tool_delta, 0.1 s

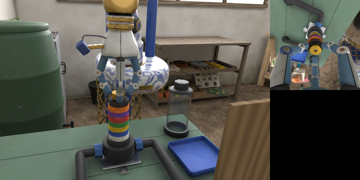R -34 192 473, -2 100 0, -11 0 99, 42, tips 0 -29 147, 25 15 147, -25 14 147. Base. Camera 386, 1 37 93, 100 -3 0

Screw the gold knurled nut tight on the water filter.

R501500500501499491500i500500500m500500500 B500500500
